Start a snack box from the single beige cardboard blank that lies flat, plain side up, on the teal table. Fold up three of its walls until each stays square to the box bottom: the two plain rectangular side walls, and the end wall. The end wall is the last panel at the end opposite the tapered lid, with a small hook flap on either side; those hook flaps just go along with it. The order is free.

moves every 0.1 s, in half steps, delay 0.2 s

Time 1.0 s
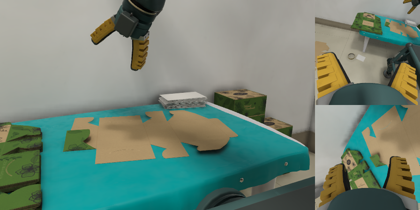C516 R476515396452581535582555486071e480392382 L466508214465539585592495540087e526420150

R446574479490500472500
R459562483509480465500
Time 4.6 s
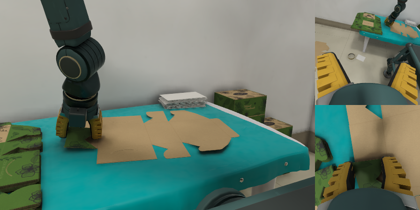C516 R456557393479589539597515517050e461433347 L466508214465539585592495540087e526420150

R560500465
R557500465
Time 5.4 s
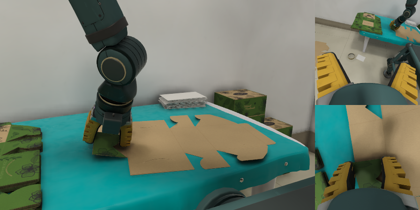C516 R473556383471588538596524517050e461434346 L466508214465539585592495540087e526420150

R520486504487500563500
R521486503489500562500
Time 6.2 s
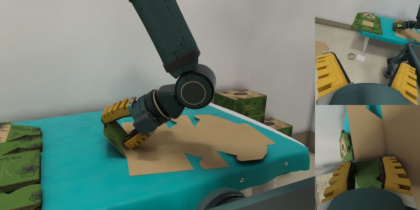C516 R479552384420553529557581510050e485448364 L466508214465539585592495540087e526420150

R489498498506500468500
R490492499506500466500
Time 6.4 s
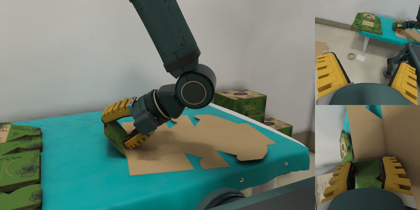C516 R479552384422555529560579511050e485448364 L466508214465539585592495540087e526420150

R494494498504500477500
R498498499501500490500
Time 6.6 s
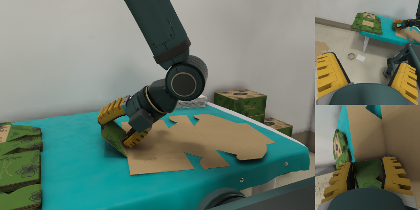C516 R478552384429564530569571513050e480444363 L466508214465539585592495540087e526420150

hold
hold
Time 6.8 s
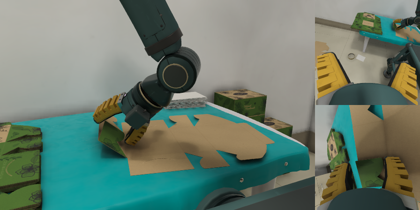C516 R477551384434568531574566514064e476441361 L466508214465539585592495540087e526420150

hold
hold
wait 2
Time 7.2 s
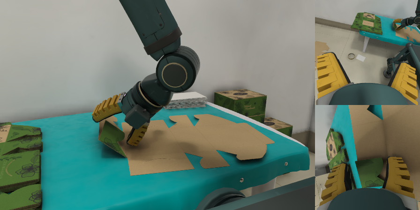C516 R477551384434568531574566513065e476440361 L466508214465539585592495540087e526420150

R497502500
hold
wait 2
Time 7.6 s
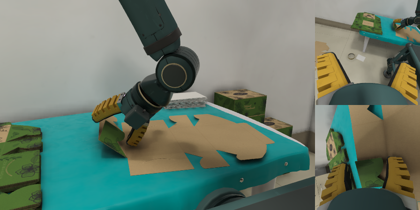C516 R477551384434568531574566513065e476440361 L466508214465539585592495540087e526420150

R504494498
R508486497
R514472493
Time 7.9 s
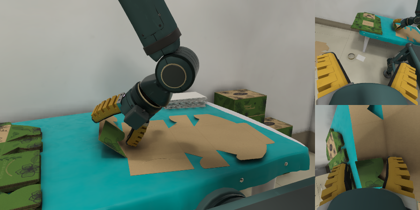C516 R477551384434568531574566513065e476440361 L466508214465539585592495540087e526420150

R519456490
R519440490501500493500
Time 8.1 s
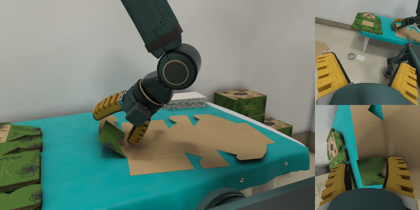C516 R479548383434569531574566513065e475438362 L466508214465539585592495540087e526420150

R517432493502500486462
R504440501502500470500e451420492
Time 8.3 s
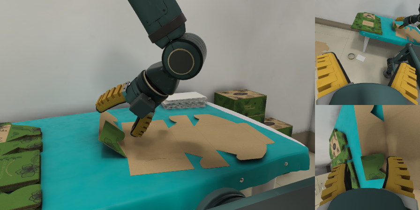C516 R481542382435570531576564513065e472433362 L466508214465539585592495540087e526420150

R492456506504500453500e438410470
R477470511504500437500e425412434
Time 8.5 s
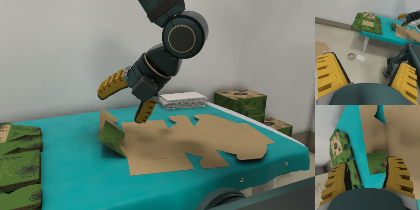C516 R482536382440573532579559514065e470430362 L466508214465539585592495540087e526420150

R468488515504500426500e417438388
R463502518505500425500e429474369
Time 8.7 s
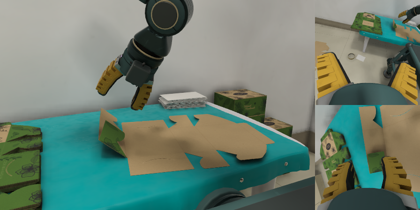C516 R481532382455583532589543515040e463420359 L466508214465539585592495540087e526420150

R466512518505500427500e454500388
R469524518507500432500
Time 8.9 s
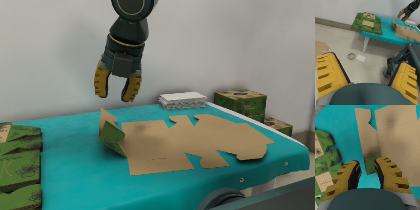C516 R476532385485593534598510516029e451413342 L466508214465539585592495540087e526420150

R469534518508500436500
R470540516507500440500
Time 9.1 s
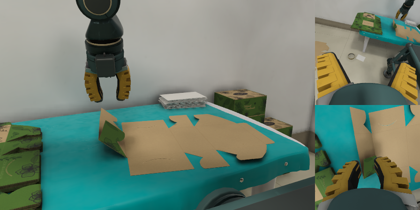C516 R473534387509593535597485516029e449414335 L466508214465539585592495540087e526420150

R473540516505500446500
R475538513504500450500
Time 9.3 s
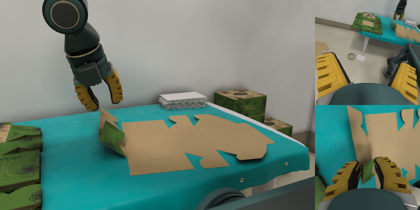C516 R470537388524590537594469515029e450415336 L466508214465539585592495540087e526420150

R481534513503500454500
R485530508503500463500
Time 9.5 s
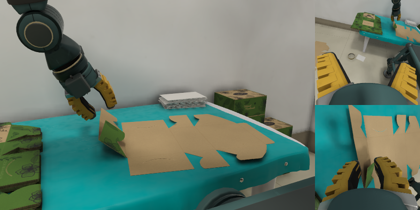C516 R467542389541583539585450515029e453421339 L466508214465539585592495540087e526420150

R489522506504500471500
R492512503502500483500
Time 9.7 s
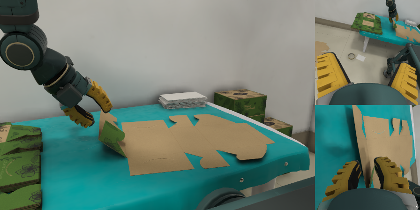C516 R465546391556573539574435514029e460435342 L466508214465539585592495540087e526420150

hold
R499500502
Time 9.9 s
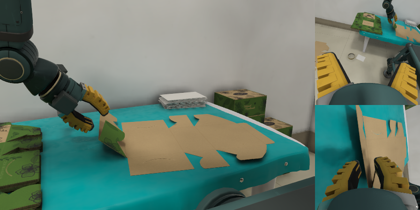C516 R464547391561569540570430514029e462438342 L466508214465539585592495540087e526420150

hold
hold
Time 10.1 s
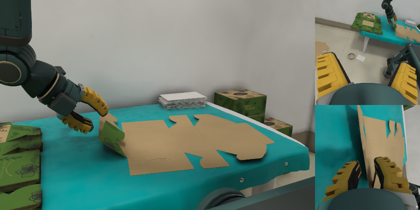C516 R464548391562568540569429514029e464441342 L466508214465539585592495540087e526420150

R505506504
R510512506
R519520511
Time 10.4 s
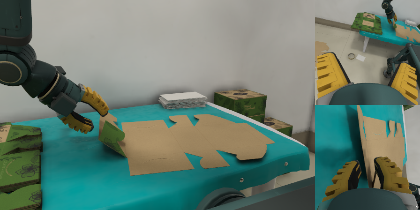C516 R464548391562568540569429514029e463441342 L466508214465539585592495540087e526420150

R524526515
R522526514
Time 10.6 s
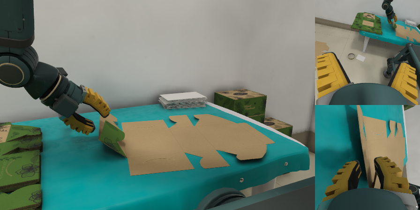C516 R465549392562568540569429514029e465442342 L466508214465539585592495540087e526420150

R518520510500500500471
R509510505
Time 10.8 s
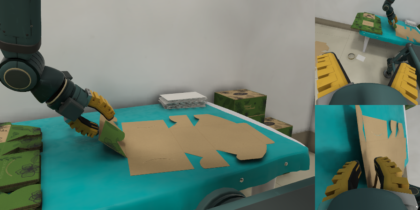C516 R467552393562568540569429514029e467445343 L466508214465539585592495540087e526420150

R503504503
hold
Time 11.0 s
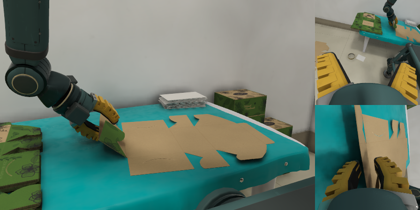C516 R469554395562568540569429514029e470448344 L466508214465539585592495540087e526420150

R500500500
hold
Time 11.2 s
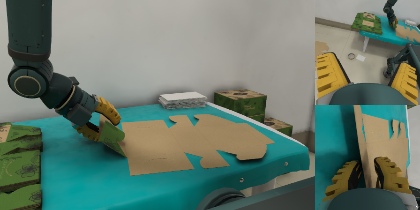C516 R470554395562568540569429514025e471449344 L466508214465539585592495540087e526420150

R500500500502500501500
R497492497510500498500
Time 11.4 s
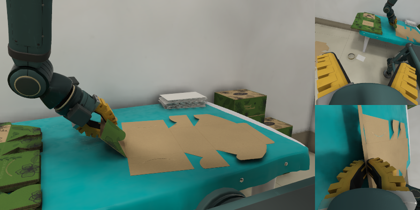C516 R470554395562568540569429514000e471449344 L466508214465539585592495540087e526420150

R497484492524500494500
R500472479541502499500
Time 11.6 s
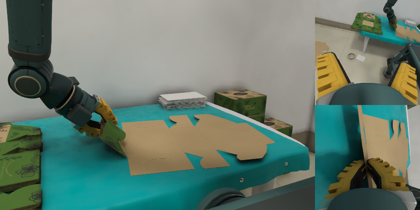C516 R470554395561568540569429514000e470449344 L466508214465539585592495540087e526420150

R505460470559502506500
R506454463567500511500
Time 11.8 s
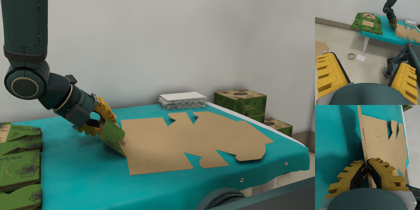C516 R469553394563563545568427508000e469449342 L466508214465539585592495540087e526420150

R510458458569500512500
R508464457565500511500
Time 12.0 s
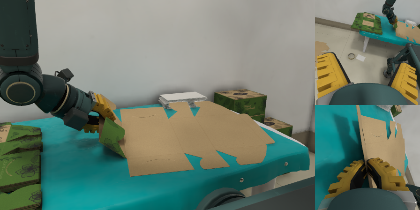C516 R470549391562554557570429492000e464447333 L466508214465539585592495540087e526420150

R508474457557500510500
R506484468540500509500
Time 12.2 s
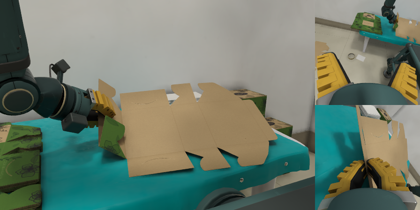C516 R471544387559541569573436475000e461448322 L466508214465539585592495540087e526420150

R506494481522500506500e511512488
R503504500496500499500e496494510
